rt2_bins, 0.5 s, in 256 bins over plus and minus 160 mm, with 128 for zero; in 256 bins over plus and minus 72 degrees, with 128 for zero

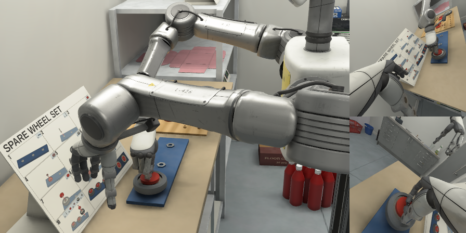R 496 126 62, 0 1 -100, -3 100 1, 1, tips 18 38 122, 20 62 123, 7 48 68, -11 46 60. L 501 444 231, 0 0 -100, -71 70 0, 104, tips 9 10 133, 25 -112 135, 6 -113 135, -11 -113 131. Base. Camera 189 1121 708, 20 -89 -41, -98 -20 -4

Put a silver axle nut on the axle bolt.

0 127 129 128 127 128 152 245 128 120 130 127 134 130 128 128 128 128 128 128 128 128 128 128 128 128 0 128 128 128 128 128 128 128 128 128 128 128 128 128 128 128
